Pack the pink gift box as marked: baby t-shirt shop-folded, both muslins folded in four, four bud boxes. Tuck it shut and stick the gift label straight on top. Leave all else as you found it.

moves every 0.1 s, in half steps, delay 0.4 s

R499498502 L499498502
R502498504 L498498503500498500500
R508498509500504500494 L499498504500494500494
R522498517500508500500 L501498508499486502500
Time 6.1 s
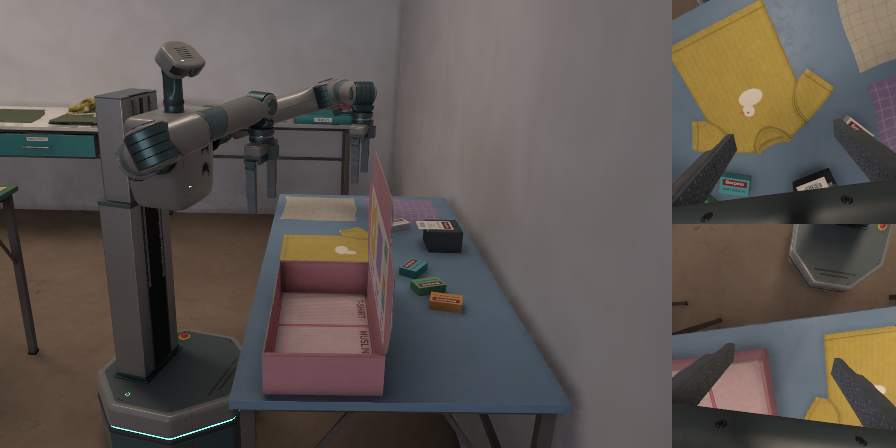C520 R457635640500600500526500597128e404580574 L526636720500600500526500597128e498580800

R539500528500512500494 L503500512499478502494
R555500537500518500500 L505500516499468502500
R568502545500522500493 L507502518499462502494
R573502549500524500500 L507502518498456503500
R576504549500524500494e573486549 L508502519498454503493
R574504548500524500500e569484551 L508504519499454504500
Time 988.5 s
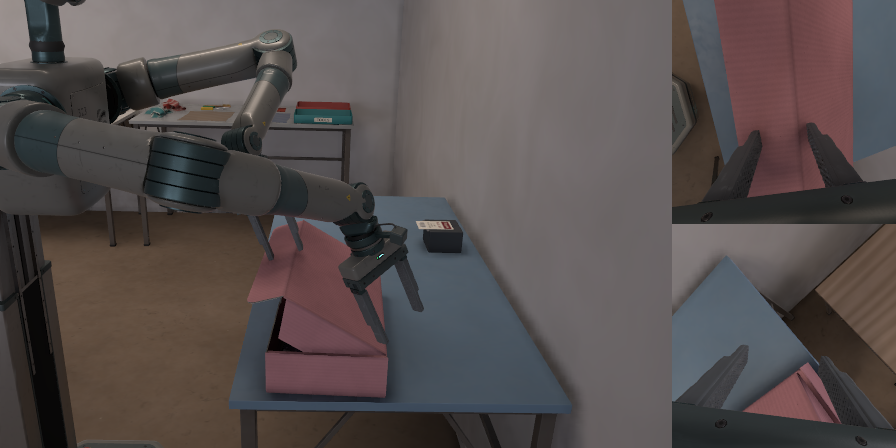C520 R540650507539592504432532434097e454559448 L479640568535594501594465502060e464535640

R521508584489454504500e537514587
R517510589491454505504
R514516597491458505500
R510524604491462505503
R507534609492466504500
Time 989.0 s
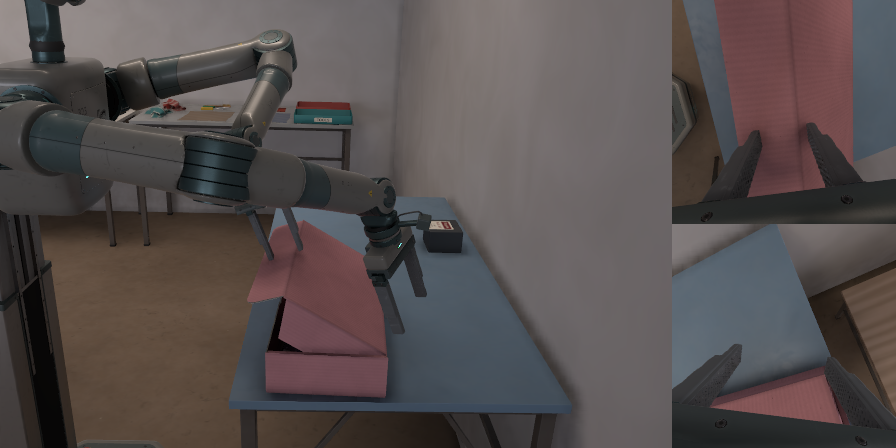C520 R546652523533594509457523413109e461561462 L479640568535594501594465502060e464535640

R504540609493470502503
R500544601494474501500e515544608
R499538590494478501500e508540600
R496530568496484502500e503532581
R496520548497490500500e500526558
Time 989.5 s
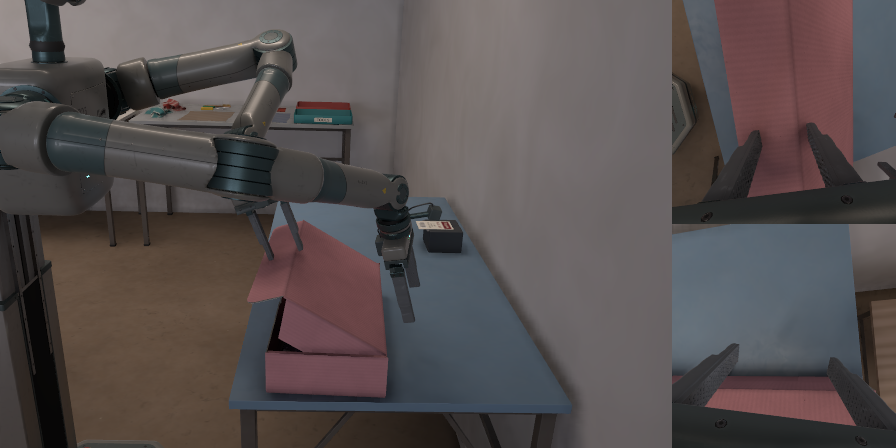C520 R549657543526596511483516403119e467566482 L479640568535594501594465502060e464535640

R496510525e500516536
Re500510520
hold
hold
hold
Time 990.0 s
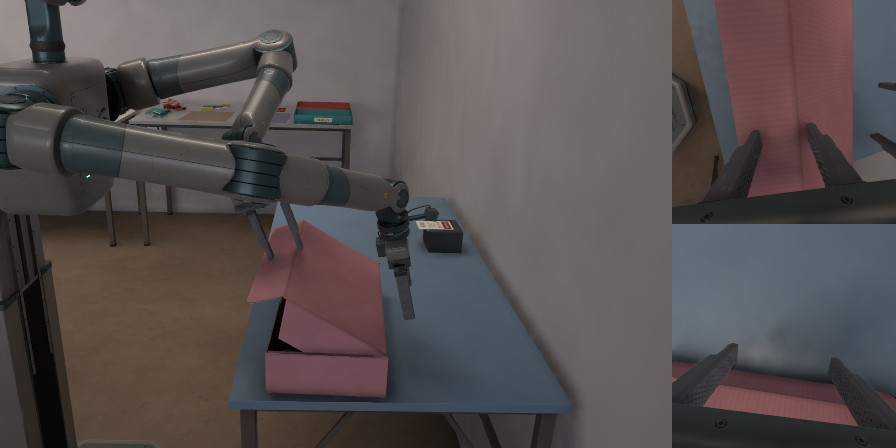C520 R549664559523597511495513401119e469573499 L479640568535594500594465502060e464535640

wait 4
R496500499
R493504499500498500500
R490510500 L496498502501502498500
R486516502 L496498502500504500500
R482524501500498500500 L495500504
R479528501 L496500505500504500500
R477530500498496499500 L496500505500504500500
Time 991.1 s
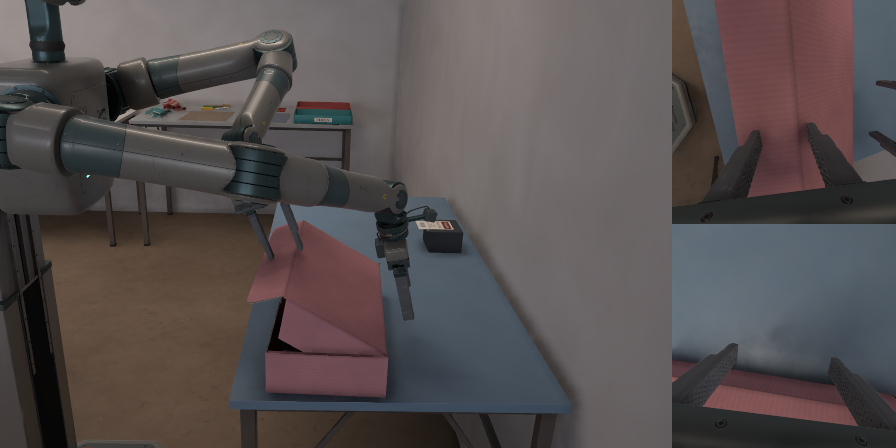C520 R549665560523597511496513401119e469573501 L479640568535594501594465502060e464535640

R477532500 L498500503501504498500
R476532502500496497500 L498500503501504498500
R479530501 L497500500503504500500
R479528501 L499502502
R480524502500498500500 L499502502501502498500
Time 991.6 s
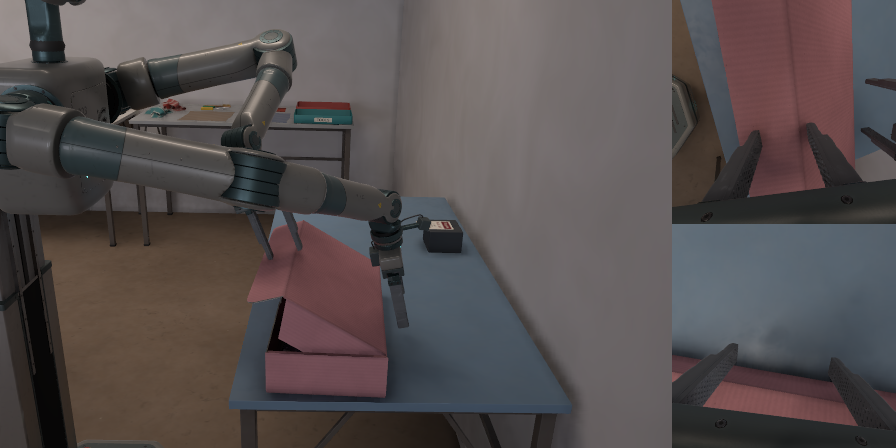C520 R546670560523597511498512401119e469576499 L478640568535594499594465499060e464534641

R484518501 L499504502
R487512500
Re501502508
hold
hold
